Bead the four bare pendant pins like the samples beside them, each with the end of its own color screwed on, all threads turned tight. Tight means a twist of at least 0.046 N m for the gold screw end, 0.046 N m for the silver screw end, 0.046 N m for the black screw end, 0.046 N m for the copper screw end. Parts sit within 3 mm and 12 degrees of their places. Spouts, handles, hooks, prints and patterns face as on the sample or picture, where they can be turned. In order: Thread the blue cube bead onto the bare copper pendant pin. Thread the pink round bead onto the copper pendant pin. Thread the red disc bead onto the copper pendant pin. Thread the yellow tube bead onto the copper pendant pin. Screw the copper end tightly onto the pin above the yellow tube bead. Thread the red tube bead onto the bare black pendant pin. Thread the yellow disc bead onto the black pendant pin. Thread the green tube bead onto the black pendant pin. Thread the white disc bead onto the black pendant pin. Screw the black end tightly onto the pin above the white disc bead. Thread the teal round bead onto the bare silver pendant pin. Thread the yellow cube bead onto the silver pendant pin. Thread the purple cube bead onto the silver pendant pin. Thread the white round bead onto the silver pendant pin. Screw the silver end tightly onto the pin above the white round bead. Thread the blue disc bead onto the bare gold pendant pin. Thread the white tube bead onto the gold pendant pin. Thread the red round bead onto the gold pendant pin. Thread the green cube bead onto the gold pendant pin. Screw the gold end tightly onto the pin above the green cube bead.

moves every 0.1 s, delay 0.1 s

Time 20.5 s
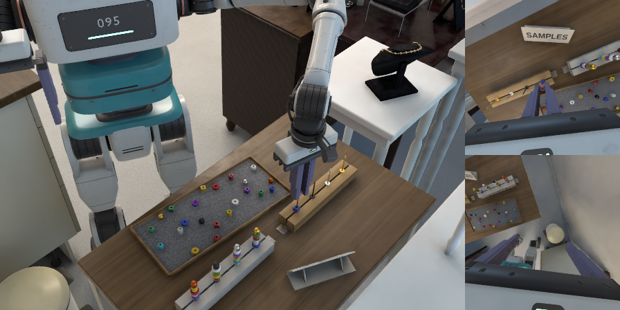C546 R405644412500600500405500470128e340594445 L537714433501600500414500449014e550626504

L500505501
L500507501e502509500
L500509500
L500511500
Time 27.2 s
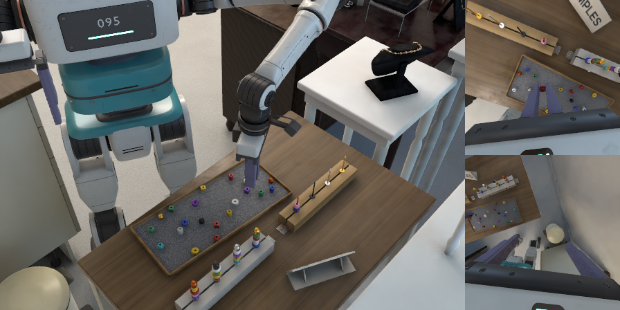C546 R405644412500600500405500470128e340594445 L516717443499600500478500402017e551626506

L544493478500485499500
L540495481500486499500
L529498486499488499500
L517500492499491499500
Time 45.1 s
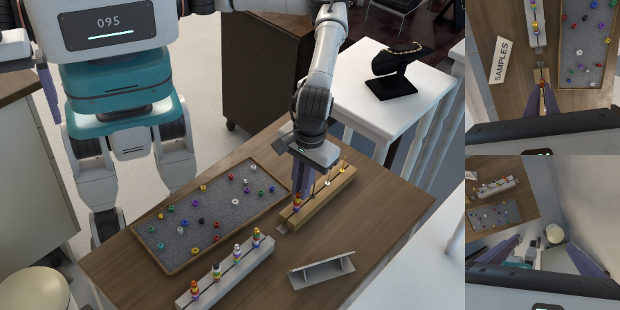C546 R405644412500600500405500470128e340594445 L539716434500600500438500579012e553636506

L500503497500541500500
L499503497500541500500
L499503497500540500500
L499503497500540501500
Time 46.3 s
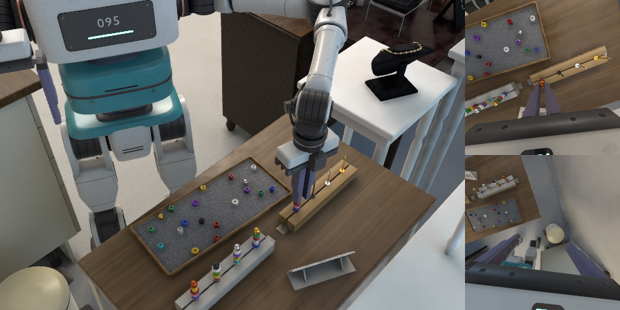C546 R405644412500600500405500470128e340594445 L538716431501600500593500538012e552637504

L497503500501538500500
L498503501500524501500
hold
hold
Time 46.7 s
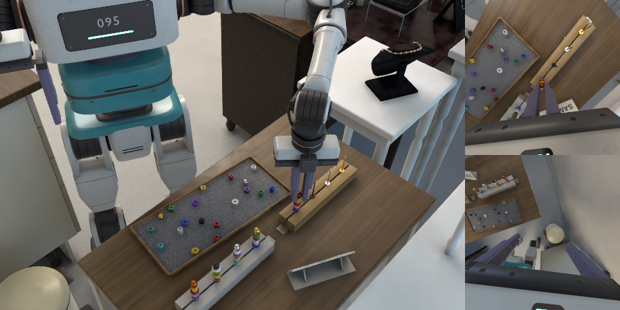C546 R405644412500600500405500470128e340594445 L537716431500600500600500502012e552638504

hold
L500500501
L500498501
L500497501
hold
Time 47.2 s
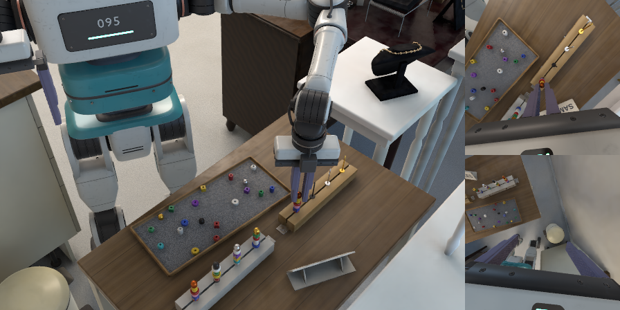C546 R405644412500600500405500470128e340594445 L537716431500600500600500502012e553638504

hold
L500498501501500500510
L500500501501498500507
L500500501500484500500e499496498
L501500501500469500500
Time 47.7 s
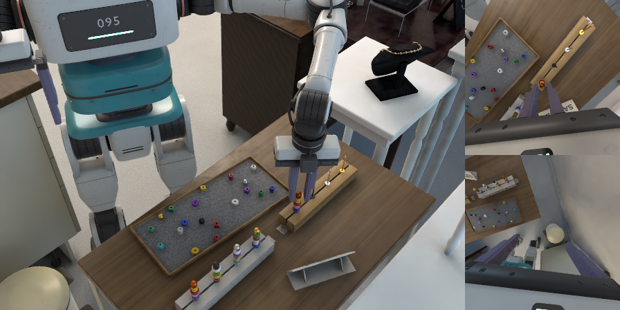C546 R405644412500600500405500470128e340594445 L537716432500600500599500513022e552637504

L501500501500463500500
L502500501500462500500
L501500501500462500500
L501500502500462500500
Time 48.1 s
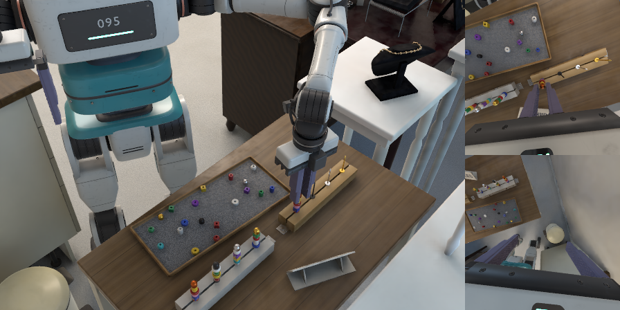C546 R405644412500600500405500470128e340594445 L538716432500600500576500565019e553637505

L501500502500462500500
L500500501500462500500e500496501
L500500501500462500500
L500500501500462500500
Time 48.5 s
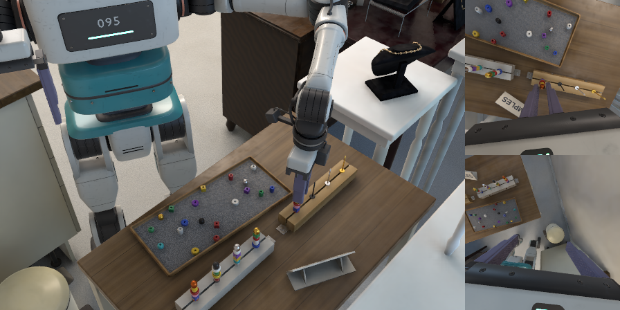C546 R405644412500600500405500470128e340594445 L538716433500600500527500596019e553636505

L500500501500462500500
L499500501500462500500
L499500501500462500500
L499500501500462501500e500497501
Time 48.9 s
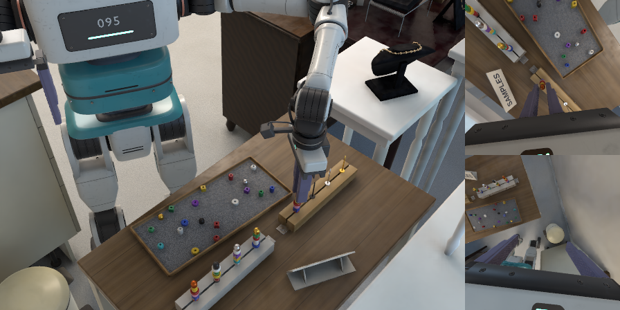C546 R405644412500600500405500470128e340594445 L538716433500600500469500595019e553636506

L499500500500463501500
L499500499500463500500
L499500500500462500500
L499500500500462500500
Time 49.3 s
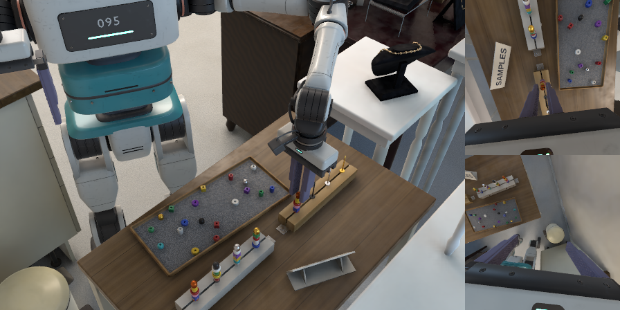C546 R405644412500600500405500470128e340594445 L537716433500600500422500562019e553635506

L500500500500462500500e499495499
L500500500500462500500
L500500499500462500500
L499501500500462500500
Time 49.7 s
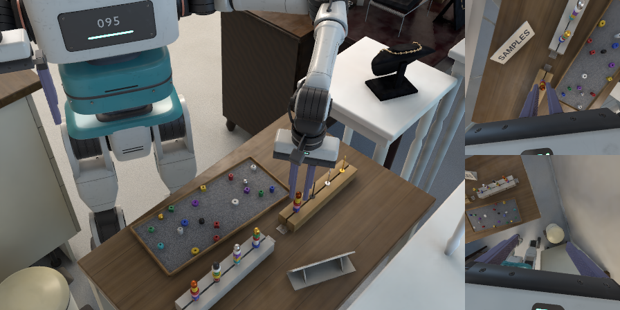C546 R405644412500600500405500470128e340594445 L537716433500600500400500508019e552634505

L500500500500462500500
L500500500500462500500
L500500499500462500500
L500500500500462500500
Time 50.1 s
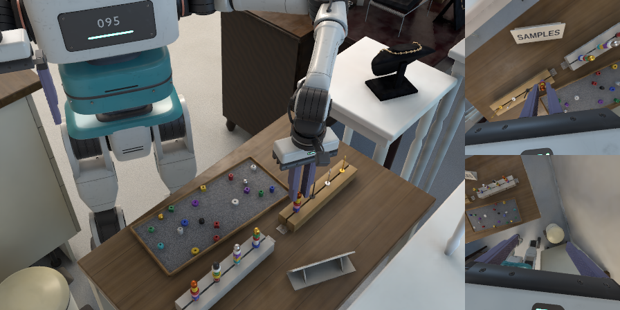C546 R405644412500600500405500470128e340594445 L537716433500600500413500451019e552634505

L500500500500462500500e499495499
L500500500500462500500
L500499500500462500500
L500500500500462500500
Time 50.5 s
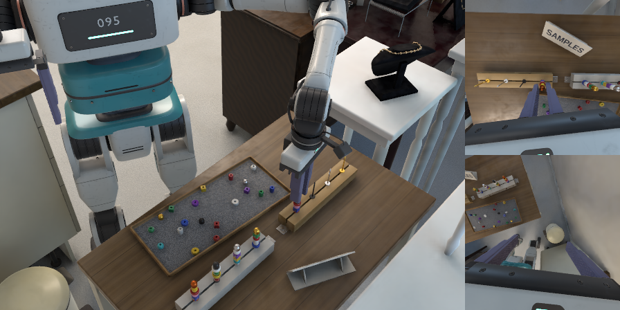C546 R405644412500600500405500470128e340593445 L537716433500600499454500411019e552633505

L500500500500462500500
L500500500500463500500
L500500500501463500500
L500500500501468500489
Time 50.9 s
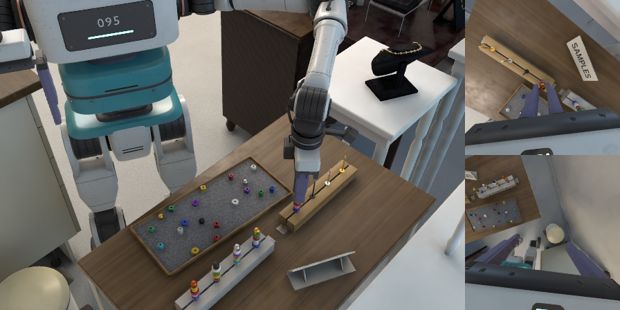C546 R405644412500600500405500470128e340594445 L537716433500600500511500401019e552633505

L500500500500501500500e499497499
L500500500500537500500e500498501
L500500500500552500500
L500500500500554500500
